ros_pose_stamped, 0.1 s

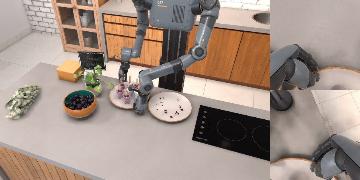R 313 -275 28, 67 27 -69, -54 -46 -70, 0, tips 17 46 121, 25 61 124, 6 61 123, -14 59 121. L 514 -104 30, -39 -61 -69, -55 -45 70, 0, tips 17 -47 121, 25 -62 124, 6 -63 123, -14 -62 121. Camera 1486 300 1031, -71 -29 -64, -36 93 -3
right_pose: {position: {x: 0.3127, y: -0.2751, z: 0.0284}, orientation: {x: -0.817, y: 0.423, z: -0.254, w: 0.299}}
right_gripper: {position: 0.0000}
right_thumb: {thumb_x: 0.0167, thumb_y: 0.0460, thumb_z: 0.1211}
right_index: {index_x: 0.0247, index_y: 0.0606, index_z: 0.1243}
right_middle: {middle_x: 0.0056, middle_y: 0.0609, middle_z: 0.1230}
right_ring: {ring_x: -0.0137, ring_y: 0.0593, ring_z: 0.1210}
left_pose: {position: {x: 0.5142, y: -0.1040, z: 0.0295}, orientation: {x: 0.850, y: -0.353, z: -0.067, w: 0.386}}
left_gripper: {position: 0.0000}
left_thumb: {thumb_x: 0.0174, thumb_y: -0.0468, thumb_z: 0.1206}
left_index: {index_x: 0.0249, index_y: -0.0621, index_z: 0.1243}
left_middle: {middle_x: 0.0056, middle_y: -0.0626, middle_z: 0.1234}
left_ring: {ring_x: -0.0139, ring_y: -0.0623, ring_z: 0.1206}

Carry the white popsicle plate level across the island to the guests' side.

right_pose: {position: {x: 0.3152, y: -0.2729, z: 0.0315}, orientation: {x: -0.813, y: 0.424, z: -0.256, w: 0.305}}
right_thumb: {thumb_x: 0.0213, thumb_y: 0.0715, thumb_z: 0.1062}
right_index: {index_x: 0.0229, index_y: 0.0421, index_z: 0.1166}
right_middle: {middle_x: 0.0056, middle_y: 0.0534, middle_z: 0.1201}
right_ring: {ring_x: -0.0138, ring_y: 0.0550, ring_z: 0.1194}
left_pose: {position: {x: 0.5115, y: -0.1066, z: 0.0316}, orientation: {x: 0.848, y: -0.351, z: -0.069, w: 0.392}}
left_thumb: {thumb_x: 0.0215, thumb_y: -0.0713, thumb_z: 0.1064}
left_index: {index_x: 0.0230, index_y: -0.0430, index_z: 0.1165}
left_middle: {middle_x: 0.0056, middle_y: -0.0558, middle_z: 0.1208}
left_ring: {ring_x: -0.0140, ring_y: -0.0577, ring_z: 0.1189}
